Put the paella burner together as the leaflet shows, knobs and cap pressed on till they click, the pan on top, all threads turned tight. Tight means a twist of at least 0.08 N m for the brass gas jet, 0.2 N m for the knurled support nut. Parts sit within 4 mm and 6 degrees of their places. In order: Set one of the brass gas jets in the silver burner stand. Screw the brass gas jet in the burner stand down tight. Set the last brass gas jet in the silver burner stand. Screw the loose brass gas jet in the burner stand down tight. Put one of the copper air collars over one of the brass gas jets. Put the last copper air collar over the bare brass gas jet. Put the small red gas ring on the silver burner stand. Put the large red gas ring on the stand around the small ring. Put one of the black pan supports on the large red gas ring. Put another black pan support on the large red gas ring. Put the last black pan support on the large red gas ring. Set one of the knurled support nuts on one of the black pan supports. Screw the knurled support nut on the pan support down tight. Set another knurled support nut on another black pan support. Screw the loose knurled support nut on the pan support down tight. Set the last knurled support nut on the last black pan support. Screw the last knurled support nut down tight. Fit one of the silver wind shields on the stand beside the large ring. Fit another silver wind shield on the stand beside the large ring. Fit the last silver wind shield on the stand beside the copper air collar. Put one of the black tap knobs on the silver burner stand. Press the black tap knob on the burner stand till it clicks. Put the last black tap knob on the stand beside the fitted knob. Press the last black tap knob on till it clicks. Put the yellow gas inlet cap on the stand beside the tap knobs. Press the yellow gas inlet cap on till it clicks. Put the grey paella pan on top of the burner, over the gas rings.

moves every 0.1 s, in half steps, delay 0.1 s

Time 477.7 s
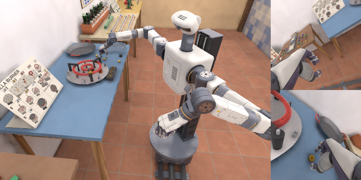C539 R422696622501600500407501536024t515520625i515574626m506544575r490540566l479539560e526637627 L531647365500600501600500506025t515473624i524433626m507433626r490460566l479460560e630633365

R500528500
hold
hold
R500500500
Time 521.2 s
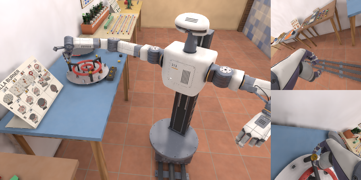C539 R359674564501600500436501577008t510530625i519563625m507543571r490540563l479539556e457635560 L608647355499600501583500556025t515473624i524433626m507433626r490460566l479460560e693633406

Rt509509497i497492498
Rt505499500i498502500
Rt503496500i499504500
Rt501495500i499505500
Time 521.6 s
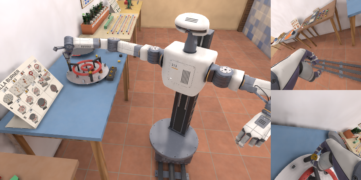C539 R359674564501600500436501577012t517528624i515566625m507543571r490540563l479539556e457635560 L608647355499600501583500556025t515473624i524433626m507433626r490460566l479460560e693633406

Rt497496500i502504500
Rt490500500i509501500
Rt484504500i514496500
Rt484508500i514492500
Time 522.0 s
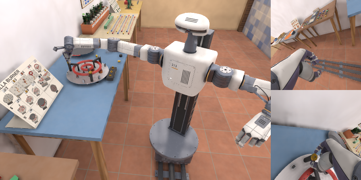C539 R359674564501600500436501577016t510525624i521569625m507543571r490540563l479539556e457635560 L608647355499600501583500556025t515473624i524433626m507433626r490460566l479460560e693633406

Rt491508500i507492500
Rt501510500i500491499
Rt508511499i495490498
Rt508510499i494490498
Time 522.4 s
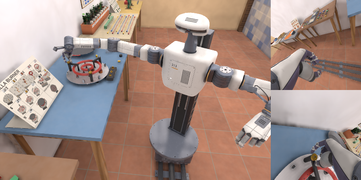C539 R359674564501600500436501577001t500535625i530559625m507543571r490540563l479539556e457635560 L608647355499600501583500556025t515473624i524433626m507433626r490460566l479460560e693633406

Rt508505499i495494498
Rt508505499i495495498
Rt510504499i495495497
Rt511505499i495495498
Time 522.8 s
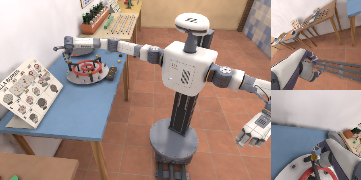C539 R359674564501600500436501577002t502534624i527559625m507543571r490540563l479539556e457635560 L608647355499600501583500556025t515473624i524433626m507433626r490460566l479460560e693633406

Rt512506498i494495497
Rt512507498i493494498
Rt511508497i493493497
Rt510509497
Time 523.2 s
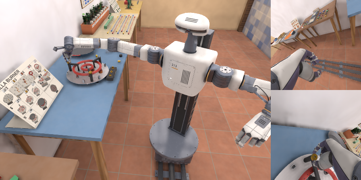C539 R359674564501600500436501577009t511530625i518564625m507543571r490540563l479539556e457635560 L608647355499600501583500556025t515473624i524433626m507433626r490460566l479460560e693633406

hold
Rt503498500i499503500
Rt502495500i499506500
Rt499495500i500505500
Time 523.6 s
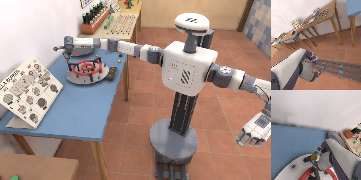C539 R359674564501600500436501577013t517527624i515566625m507543571r490540563l479539556e457635560 L608647355499600501583500556025t515473624i524433626m507433626r490460566l479460560e693633406

Rt492497500i506503500
Rt486502500i513498500
Rt483507500i515493500
Rt489509500i511492500
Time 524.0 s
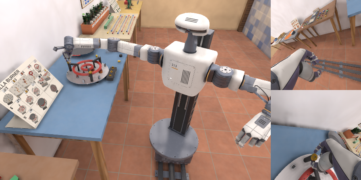C539 R359674564501600500436501577014t503527625i527567625m507543571r490540563l479539556e457635560 L608647355499600501583500556025t515473624i524433626m507433626r490460566l479460560e693633406

Rt497509500i502491500
Rt505510499i496490498
Rt509510499i494490497
Rt509506500i496494498
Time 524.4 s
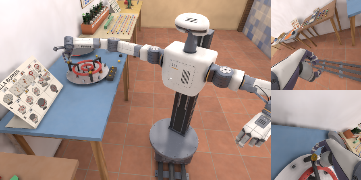C539 R359674564501600500436501577001t501535625i529558625m507543571r490540563l479539556e457635560 L608647355499600501583500556025t515473624i524433626m507433626r490460566l479460560e693633406

Ri496495498
Rt509505499i495495498
Rt510505498i494495497
Rt511505498i493495498
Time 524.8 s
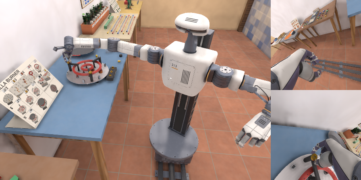C539 R359674564501600500436501577004t504533625i526560625m507543571r490540563l479539556e457635560 L608647355499600501583500556025t515473624i524433626m507433626r490460566l479460560e693633406

Rt512506498i493494498
Rt512507498i494493498
Rt511509497i495492497
hold
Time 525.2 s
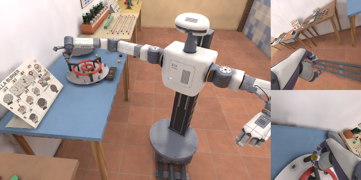C539 R359674564501600500436500577009t513529625i517564626m507543571r490540563l479539556e457635560 L608647355499600501583500556025t515473624i524433626m507433626r490460566l479460560e693633406

Rt504499500i498502500
Rt502496500i499505500
R500500500t501495500i499505500
Rt495496500i503503500
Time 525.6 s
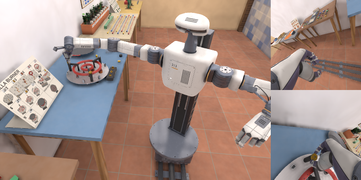C539 R359674564501600500436501577015t517526625i515568625m507543571r490540563l479539556e457635560 L608647355499600501583500556025t515473624i524433626m507433626r490460566l479460560e693633406

Rt488500500i510500500
Rt484505500i515495500
Rt486508500i514493500
Rt494509499i506492499
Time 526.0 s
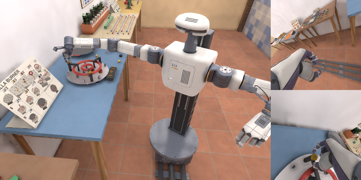C539 R359674564501600500436501577009t499529625i531564626m507543571r490540563l479539556e457635560 L608647355499600501583500556025t515473624i524433626m507433626r490460566l479460560e693633406

Rt502510499i498491498
Rt508511499i494489498
Rt509507500
Rt508506500i496494499
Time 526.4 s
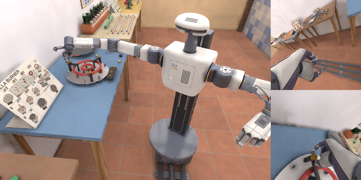C539 R359674564501600500436500577001t502535625i529558625m507543571r490540563l479539556e457635560 L608647355499600501583500556025t515473624i524433626m507433626r490460566l479460560e693633406

Rt508505499i495495497
Rt509505498i494495497
Rt511505498i494495497
Rt512506498i494495498
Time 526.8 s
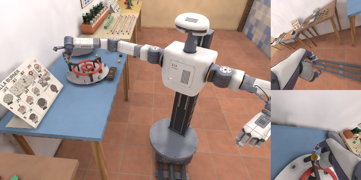C539 R359674564501600500436501577005t505532624i524561625m507543571r490540563l479539556e457635560 L608647355499600501583500556025t515473624i524433626m507433626r490460566l479460560e693633406

Rt512507498i494494498
Rt511508498i494493498
Rt510509498
Rt505499500i497502500
